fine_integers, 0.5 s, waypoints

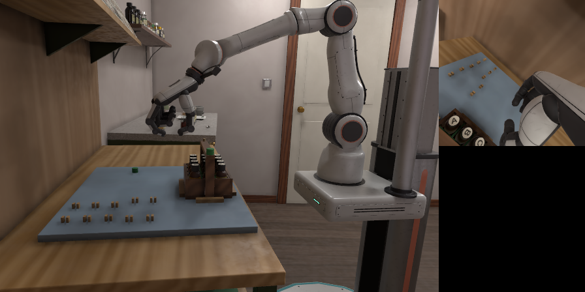R 642 8 183, -1 1 -100, 99 16 -1, 20, tips 24 37 155, 24 95 156, 9 62 105, -14 57 93, -30 55 84. Base. Camera 626 1004 365, -13 -97 -21, -99 13 2
64197,763,18335,-20211,-23857,50,1984,2365,3747,15486,2422,9537,15624,908,6187,10541,-1403,5749,9299,-3031,5506,8404,0,0,0

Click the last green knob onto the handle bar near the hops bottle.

73899,-10592,11083,-20510,-23726,12,1977,2369,3758,15486,2421,9513,15614,908,6200,10495,-1408,5728,9387,-2993,5543,8427,-12,7,-2
